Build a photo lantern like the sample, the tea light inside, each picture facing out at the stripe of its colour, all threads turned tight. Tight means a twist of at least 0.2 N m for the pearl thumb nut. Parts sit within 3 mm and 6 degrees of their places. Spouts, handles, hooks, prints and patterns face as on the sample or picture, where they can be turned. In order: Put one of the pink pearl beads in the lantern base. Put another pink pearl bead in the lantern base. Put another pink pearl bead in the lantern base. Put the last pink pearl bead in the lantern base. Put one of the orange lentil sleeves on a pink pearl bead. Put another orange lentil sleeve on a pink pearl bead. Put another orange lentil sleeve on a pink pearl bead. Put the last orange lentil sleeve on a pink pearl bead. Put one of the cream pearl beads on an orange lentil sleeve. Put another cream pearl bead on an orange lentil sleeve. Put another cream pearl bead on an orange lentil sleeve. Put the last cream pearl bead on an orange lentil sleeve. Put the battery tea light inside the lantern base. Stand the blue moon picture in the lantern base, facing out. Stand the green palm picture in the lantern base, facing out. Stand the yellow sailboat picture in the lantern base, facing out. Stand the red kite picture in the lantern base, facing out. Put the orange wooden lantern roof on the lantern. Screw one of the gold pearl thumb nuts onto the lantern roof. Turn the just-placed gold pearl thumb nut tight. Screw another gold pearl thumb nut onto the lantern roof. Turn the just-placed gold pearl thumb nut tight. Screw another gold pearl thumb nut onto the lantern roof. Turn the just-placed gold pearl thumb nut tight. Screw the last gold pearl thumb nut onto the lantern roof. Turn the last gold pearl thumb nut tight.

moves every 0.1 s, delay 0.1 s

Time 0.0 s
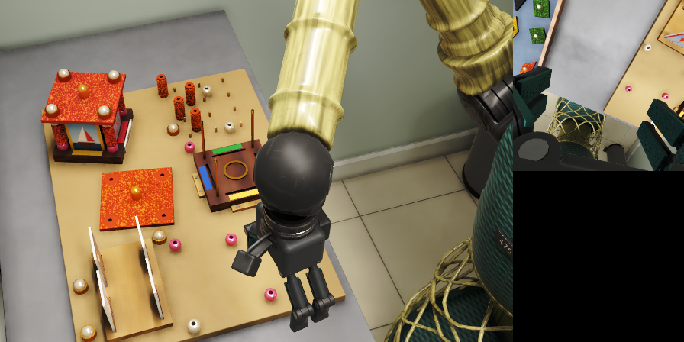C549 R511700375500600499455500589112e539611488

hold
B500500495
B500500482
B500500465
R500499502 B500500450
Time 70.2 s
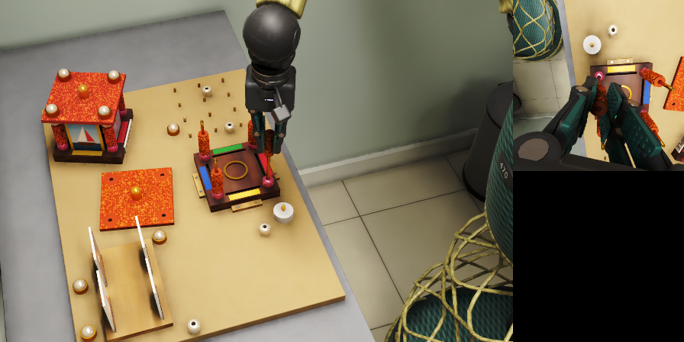C549 R505726466500600500400500506016e548607560

R501533500e484511492
R501530500e485509491
R501523499
R500514499
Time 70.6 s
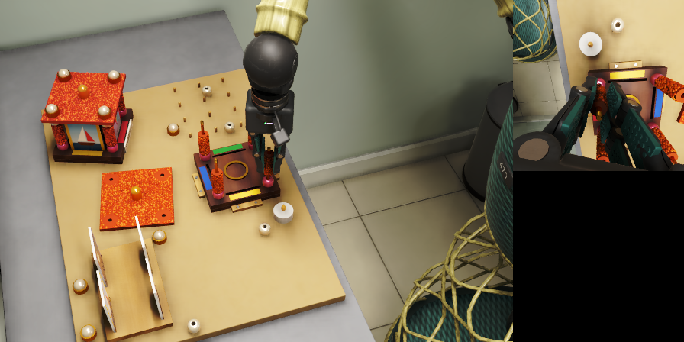C549 R505740466500600500400500506016e541611557

R500506500
hold
R500500500500500500504
hold
hold
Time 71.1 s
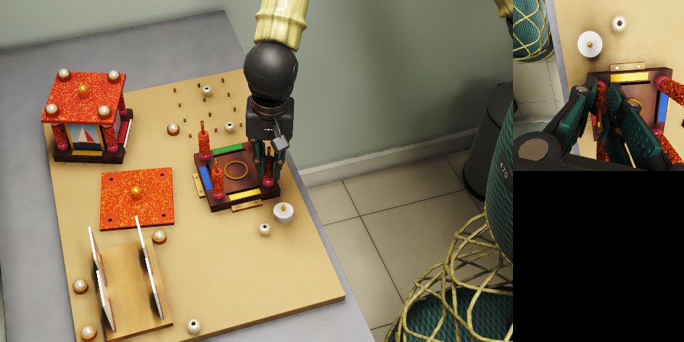C549 R505743466500600500400500506016e539612555

hold
R501499500500500500522
hold
hold
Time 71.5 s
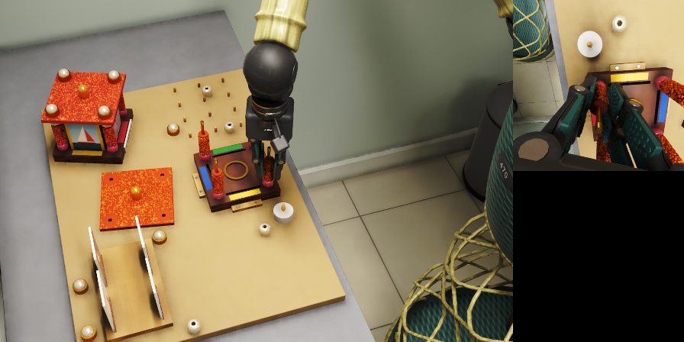C549 R505743466500600500400500506028e539612555

R500500499
R500499499
R500497500
R500488499
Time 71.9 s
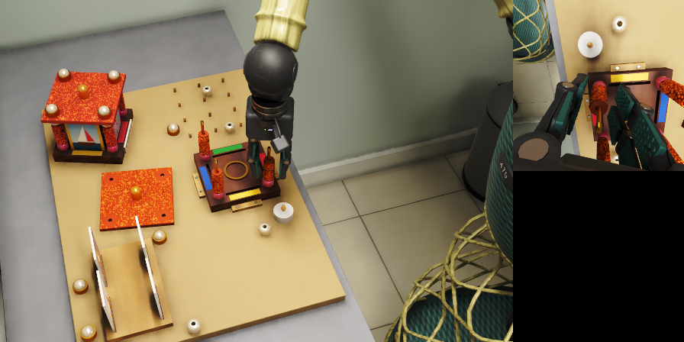C549 R505742466500600500400500506038e539612555

R500474498
R500469491500505500500e512488501
R499474480500512500500e505486487
R498495470500519500500e492487467
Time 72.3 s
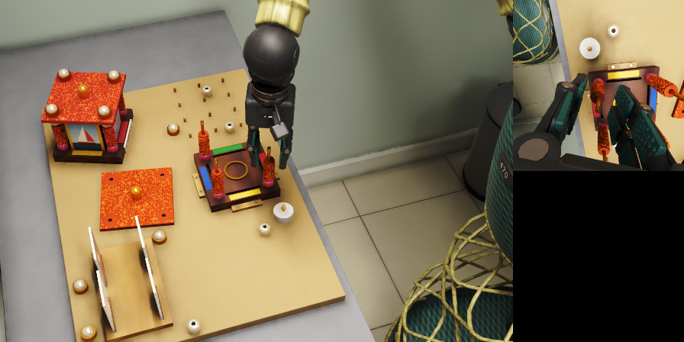C549 R506732463500600500401500511038e543609557

R498519463500522500500e480492450
R498537462500523500500e473499442
R498544465500522500500e472506441
R499539473500517500500e477507451
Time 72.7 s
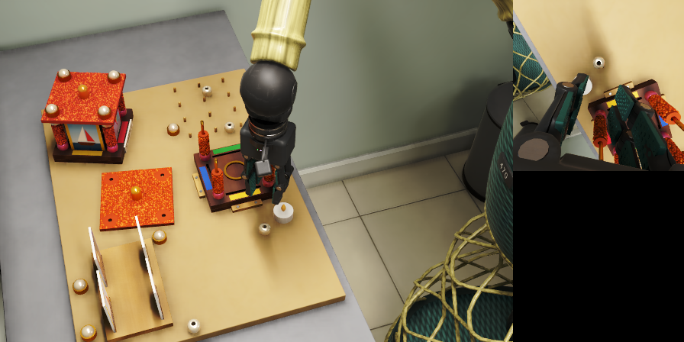C549 R504741448500600500409500542038e536605537

R500525483500510500500e486506469
R501512491499505501500
hold
hold
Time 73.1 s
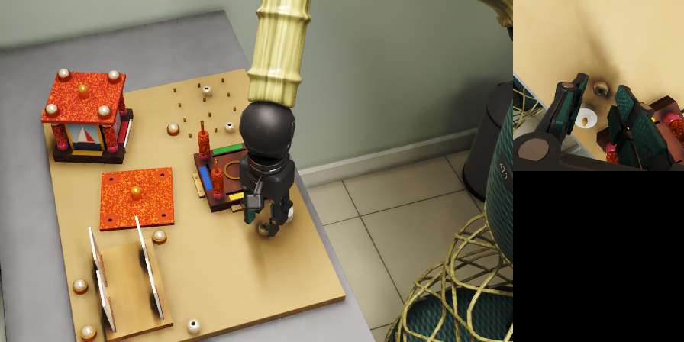C549 R504751441500600500416500554038e530608522

hold
hold
R499508500
R498516500
R498518500
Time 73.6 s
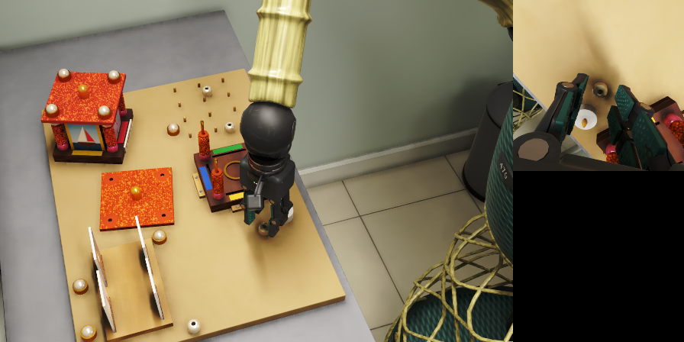C549 R504752442499600500416500554038e529608521

R499515500
R500508500500500500500
hold
hold
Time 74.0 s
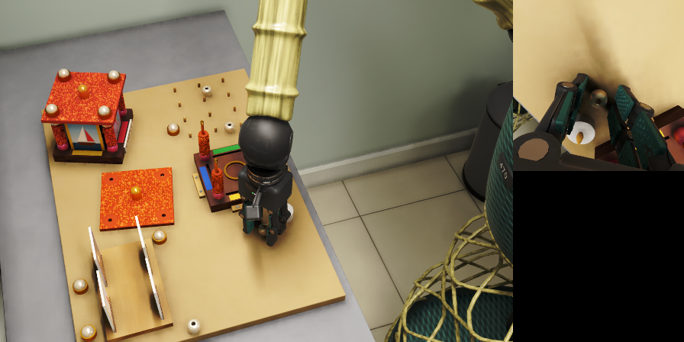C549 R504758442500600500416500554038e526611518

R501500499500500500475
hold
hold
hold
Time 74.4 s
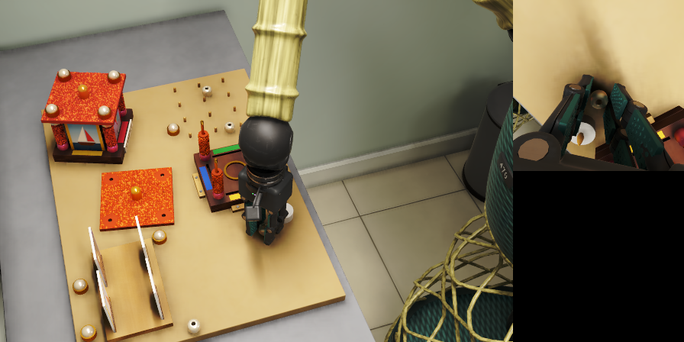C549 R504758441500600500416500554018e526611518

R500499500
R500498500500500500492
R500494500e501499506
R500481500e507494512
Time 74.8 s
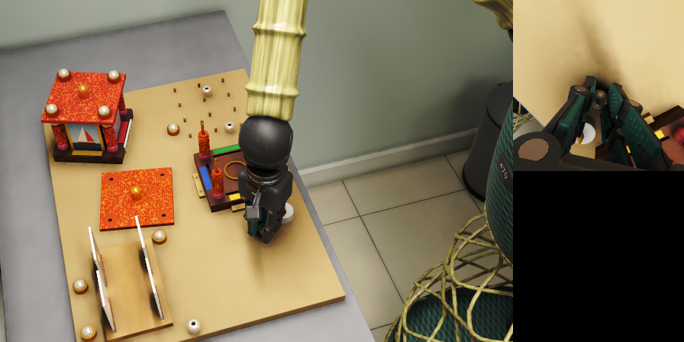C549 R504758441500600500416500554018e526610518

R498466501e514487518
R491453506e520485529
R482446513e522487537
R472448522e520493540
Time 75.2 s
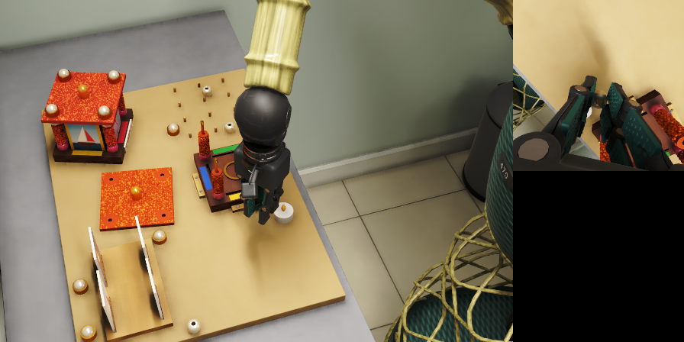C549 R501742443499600499416500554018e532606526

R464454528e516498538
R462460528e512502532
R465466525e510502524
R476477518e506502514
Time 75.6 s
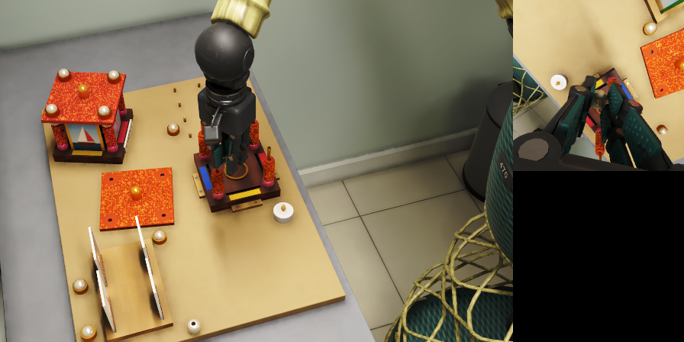C549 R486722455500600499416501554018e539604543

R487488510e503501507
R494495504
hold
hold
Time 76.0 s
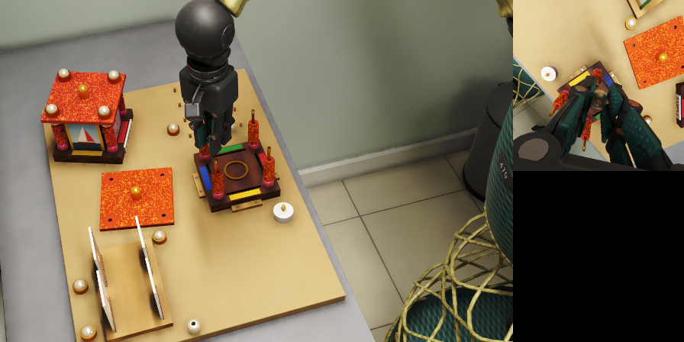C549 R481717459500600499416500554018e541605547

hold
hold
R502510498
R503519497
R502520498
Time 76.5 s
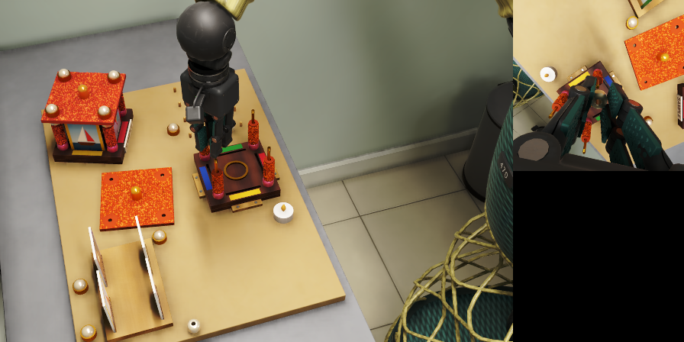C549 R481720458500600500416500554018e541605547

R501514500
R501510500
R500509500e495505500
R499514500e493507499
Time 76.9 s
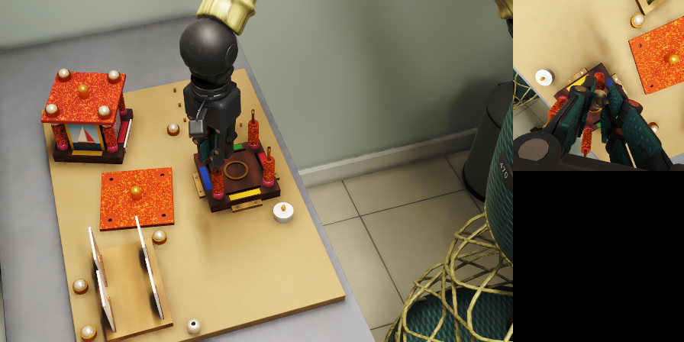C549 R482726458500600500416500554018e538607545

R500520500e492508497
R501519500e493507496
R501512500e495504497
R500506499e497502498
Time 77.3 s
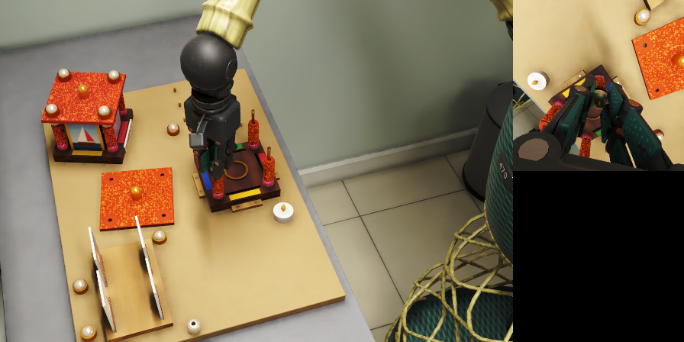C549 R482734458500600500416500554018e535610544

hold
hold
R501499500
hold
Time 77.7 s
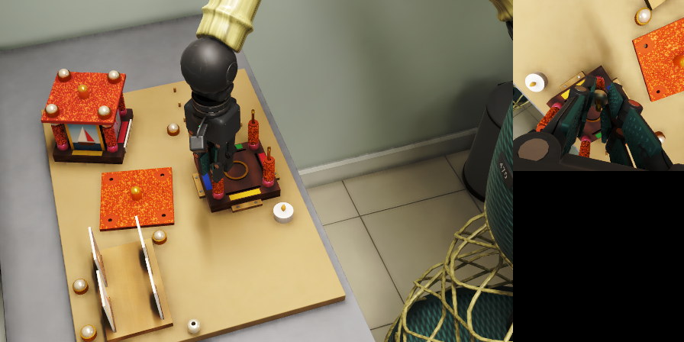C549 R482735458500600500416500554018e534610543

hold
R500500499500500500520
hold
hold
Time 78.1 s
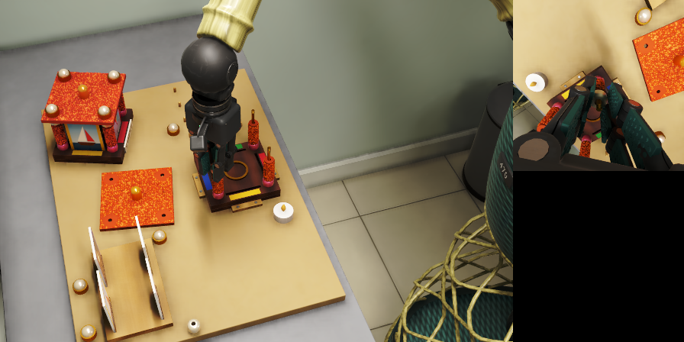C549 R482735458500600499416500554023e534610543

hold
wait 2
R500499500
R500497500
R500489500
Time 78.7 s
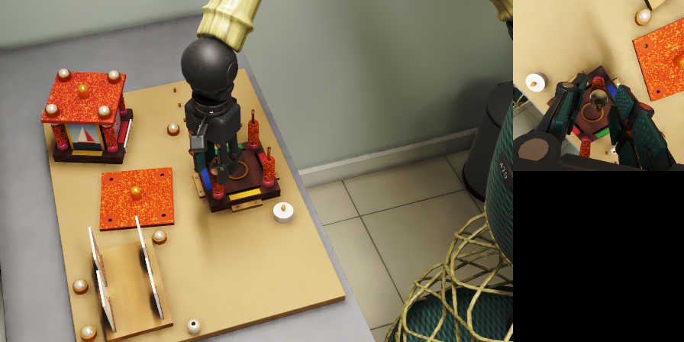C549 R482735458500600500416500554038e534610543

R500478499
R500473492500502500500
R498478480500506500500e502491486
R496490464501510500500e492494469
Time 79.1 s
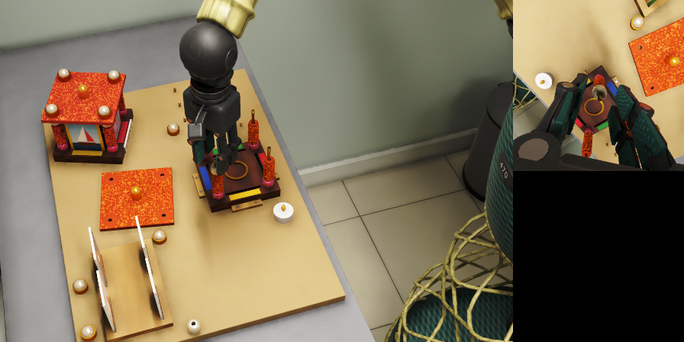C549 R482726456500600499417500556038e537607543

R494503450501514500500e485496452
R493512442500516500500e482499441
R493518441500517500500e482503438
R494520441500517500500e483507438
